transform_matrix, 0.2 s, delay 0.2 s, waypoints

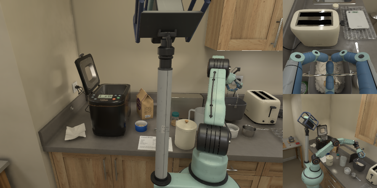R 600 -362 268, 0 -75 -67, -86 34 -37, 10, tips 0 -13 132, 11 6 133, -12 6 133. Base. Camera -645 243 699, 93 8 -37, 8 -100 -1
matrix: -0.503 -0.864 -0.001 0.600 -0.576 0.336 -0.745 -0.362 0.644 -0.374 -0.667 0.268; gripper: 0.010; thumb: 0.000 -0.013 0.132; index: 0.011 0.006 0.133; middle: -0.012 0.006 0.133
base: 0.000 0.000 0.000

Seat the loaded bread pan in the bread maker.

matrix: -0.504 -0.863 0.001 0.598 -0.586 0.342 -0.734 -0.360 0.634 -0.371 -0.679 0.272; gripper: 0.000; middle: -0.002 0.001 0.127
